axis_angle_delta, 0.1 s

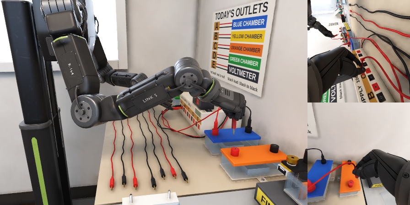R 549 -400 189, 36 36 -86, 86 -48 16, 0, tips 16 33 104, 15 49 106, 6 37 56, -8 34 50, -18 34 46. L 467 19 80, 80 6 -59, -8 100 0, 0, tips 17 -31 104, 15 -48 105, 6 -37 57, -8 -34 50, -18 -34 45. Base. Camera 234 -935 410, 15 94 -30, 99 -15 0

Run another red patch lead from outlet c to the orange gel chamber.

right position: 1.2 -0.4 -2.1; rotation: 0.95 -0.21 -0.24 7.5; thumb: 0.0 0.7 -0.2; index: 0.1 -0.7 -0.2; middle: 0.0 0.0 0.0; ring: 0.0 0.0 0.0; little: 0.1 -0.1 0.1
left position: 1.1 -1.7 -2.7; rotation: 0.01 0.01 -1.00 6.6; thumb: 0.0 -0.5 -0.1; index: 0.0 0.5 -0.2; middle: 0.0 0.0 0.1; ring: 0.0 0.0 0.0; little: 0.0 0.0 0.0
base: 0.0 0.0 0.0
